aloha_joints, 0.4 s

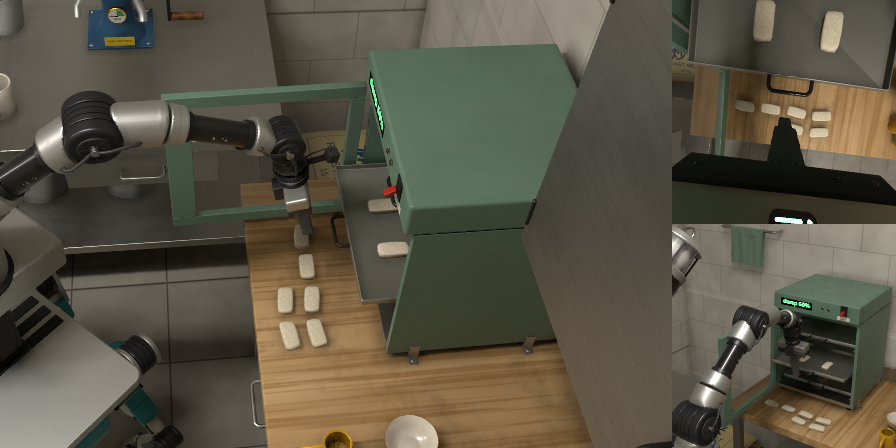R joints -44 45 10 68 -10 56 10, 461 506 23, 15 15 -98, 70 -71 0, 0. Torso joints 162. Camera 1128 -484 1500, -33 54 -77, 80 59 8
[-0.760, 0.779, 0.178, 1.194, -0.173, 0.969, 0.182, 0.00, 0.162]

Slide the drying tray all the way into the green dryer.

[-0.763, 0.869, 0.173, 1.101, -0.182, 0.959, 0.169, 0.00, 0.162]
